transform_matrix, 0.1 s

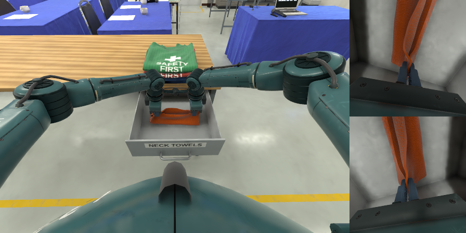R 578 -94 730, 15 -7 -99, 99 3 15, 6. L 573 86 730, 15 6 -99, -99 -2 -15, 6. Base. Head 0 48. Camera 108 0 1223, 67 0 -74, 0 -100 0
right matrix: -0.017 0.989 0.150 0.578 0.997 0.028 -0.072 -0.094 -0.076 0.149 -0.986 0.730; gripper: 0.006
left matrix: 0.030 -0.988 0.153 0.573 -0.998 -0.021 0.060 0.086 -0.056 -0.155 -0.986 0.730; gripper: 0.006
base: 0.000 0.000 0.000
head: 0.000 0.839

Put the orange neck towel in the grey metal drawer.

right matrix: -0.016 0.987 0.159 0.567 0.996 0.030 -0.081 -0.095 -0.085 0.157 -0.984 0.722; gripper: 0.004
left matrix: 0.031 -0.986 0.162 0.564 -0.997 -0.020 0.069 0.086 -0.065 -0.163 -0.984 0.721; gripper: 0.005
